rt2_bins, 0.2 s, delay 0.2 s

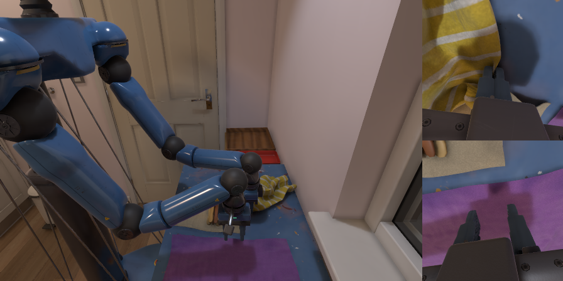R 511 -132 884, 0 0 -100, 100 -1 0, 40. L 576 23 836, 0 0 -100, 0 -100 0, 3. Base. Camera 494 -612 1504, -7 87 -48, 100 6 -5

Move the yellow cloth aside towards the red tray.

0 128 128 128 128 128 128 145 128 129 137 128 125 128 245 128 128 128
